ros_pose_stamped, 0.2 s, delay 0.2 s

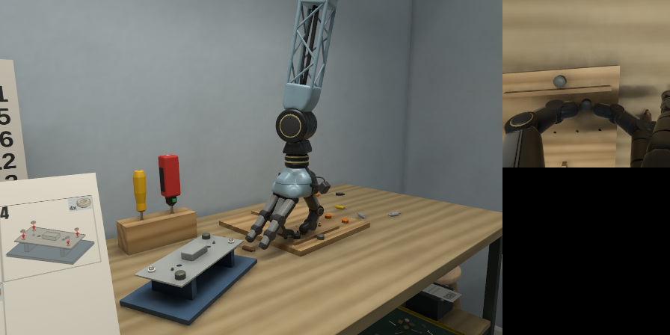R 582 -307 24, 0 0 -100, 50 87 0, 21, tips 0 -24 158, 30 125 157, 0 21 160, -30 122 159. Camera 296 537 349, 43 -89 -17, -90 -43 -2
pose: {position: {x: 0.5817, y: -0.3074, z: 0.0242}, orientation: {x: -0.259, y: -0.966, z: 0.000, w: 0.001}}
gripper: {position: 0.0212}
thumb: {thumb_x: 0.0000, thumb_y: -0.0236, thumb_z: 0.1579}
index: {index_x: 0.0303, index_y: 0.1248, index_z: 0.1566}
middle: {middle_x: 0.0000, middle_y: 0.0209, middle_z: 0.1601}
ring: {ring_x: -0.0303, ring_y: 0.1221, ring_z: 0.1593}

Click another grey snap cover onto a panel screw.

pose: {position: {x: 0.5814, y: -0.3065, z: 0.0242}, orientation: {x: -0.259, y: -0.966, z: 0.002, w: 0.002}}
gripper: {position: 0.0131}
thumb: {thumb_x: 0.0000, thumb_y: -0.0186, thumb_z: 0.1579}
index: {index_x: 0.0303, index_y: 0.1243, index_z: 0.1569}
middle: {middle_x: 0.0000, middle_y: 0.0159, middle_z: 0.1602}
ring: {ring_x: -0.0303, ring_y: 0.1251, ring_z: 0.1573}
